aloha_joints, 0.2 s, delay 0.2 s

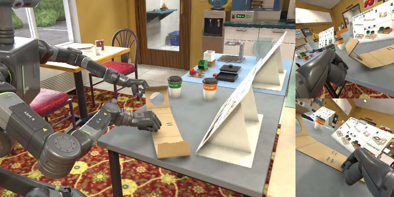R joints 64 33 -81 105 -5 -62 90, 587 -46 12, 46 20 -86, 88 1 47, 0, tips 21 44 81, 17 48 124, 6 43 75, -10 40 66, -22 39 60. L joints 53 66 -67 111 0 -30 99, 574 253 34, 46 -36 -81, -89 -11 -45, 0, tips 21 -44 80, 17 -48 125, 6 -43 75, -10 -40 66, -23 -39 60. Torso joints 183. Base. Camera 505 -986 566, 5 92 -40, 100 -7 -4
[0.925, 1.147, -1.163, 1.930, 0.000, -0.527, 1.724, 0.00, 0.021, -0.044, 0.080, 0.017, -0.048, 0.125, 0.006, -0.043, 0.075, -0.010, -0.040, 0.066, -0.023, -0.039, 0.060, 1.121, 0.568, -1.413, 1.841, -0.089, -1.083, 1.578, 0.00, 0.021, 0.044, 0.081, 0.017, 0.048, 0.124, 0.006, 0.043, 0.075, -0.010, 0.040, 0.066, -0.022, 0.039, 0.060, 0.183, 0.000, 0.000, 0.000]

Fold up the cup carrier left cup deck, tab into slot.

[0.914, 1.072, -1.178, 1.936, -0.057, -0.608, 1.747, 0.00, 0.022, -0.045, 0.081, 0.017, -0.048, 0.125, 0.006, -0.043, 0.074, -0.010, -0.040, 0.067, -0.023, -0.039, 0.060, 1.116, 0.566, -1.417, 1.831, -0.088, -1.079, 1.579, 0.00, 0.021, 0.044, 0.081, 0.017, 0.049, 0.124, 0.006, 0.043, 0.075, -0.010, 0.040, 0.066, -0.022, 0.039, 0.060, 0.183, 0.000, 0.000, 0.000]
